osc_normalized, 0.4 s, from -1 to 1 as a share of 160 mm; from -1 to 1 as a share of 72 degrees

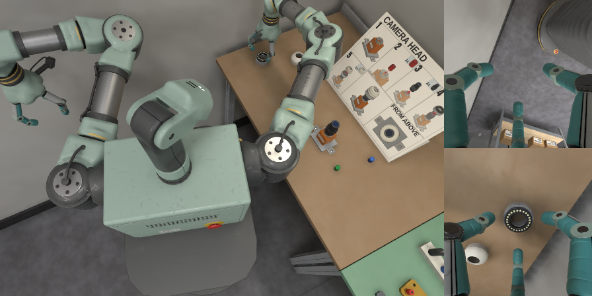R 611 -362 882, 0 0 -100, 99 12 0, 76, tips 0 -46 146, 40 23 146, -40 23 146. L 322 359 1079, 1 0 -100, -27 -96 -1, 81, tips 0 49 146, 42 -24 146, -42 -24 146. Base. Camera -168 -63 1781, 39 -6 -92, -15 -99 0

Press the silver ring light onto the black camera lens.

[0.000, 0.008, -0.206, 0.000, 0.000, 0.000, 0.14, 0.000, 0.034, 0.000, -0.021, -0.011, 0.000, 0.021, -0.011, 0.000, 0.000, 0.000, 0.000, 0.000, 0.000, 0.000, -0.15, 0.000, 0.000, 0.000, 0.000, 0.000, 0.000, 0.000, 0.000, 0.000, 0.000, 0.000, 0.000]
